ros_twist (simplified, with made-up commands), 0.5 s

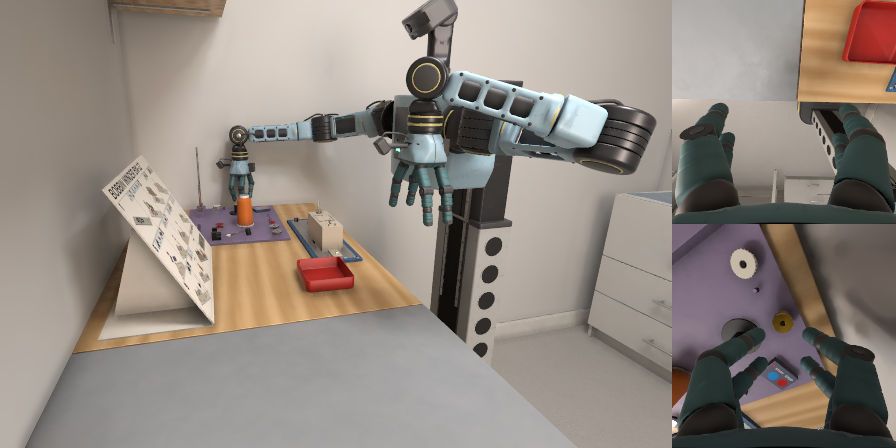R 513 -519 57, -1 1 -100, -48 -88 0, 38, tips 18 -27 131, 19 27 131, -19 27 131, -19 -27 131. L 285 359 220, 0 0 -100, 0 -100 0, 112, tips 19 66 131, 19 -66 131, -19 -66 131, -19 66 131. Base. Camera 658 1001 406, -30 -91 -29, -95 31 2

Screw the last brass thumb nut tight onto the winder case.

right_twist: {linear: {x: 0.001, y: 0.000, z: -0.005}, angular: {x: -0.01, y: -0.01, z: -0.01}}
right_gripper: {position: 0.038}
right_thumb: {thumb_x: 0.000, thumb_y: 0.000, thumb_z: 0.000}
right_index: {index_x: 0.000, index_y: 0.000, index_z: 0.000}
right_middle: {middle_x: 0.000, middle_y: 0.000, middle_z: 0.000}
right_ring: {ring_x: 0.000, ring_y: 0.000, ring_z: 0.000}
left_twist: {linear: {x: 0.000, y: 0.000, z: 0.000}, angular: {x: 0.00, y: 0.00, z: 0.00}}
left_gripper: {position: 0.112}
left_thumb: {thumb_x: 0.000, thumb_y: 0.000, thumb_z: 0.000}
left_index: {index_x: 0.000, index_y: 0.000, index_z: 0.000}
left_middle: {middle_x: 0.000, middle_y: 0.000, middle_z: 0.000}
left_ring: {ring_x: 0.000, ring_y: 0.000, ring_z: 0.000}
cmd_vel: {linear: {x: 0.000, y: 0.000}, angular: {z: 0.000}}
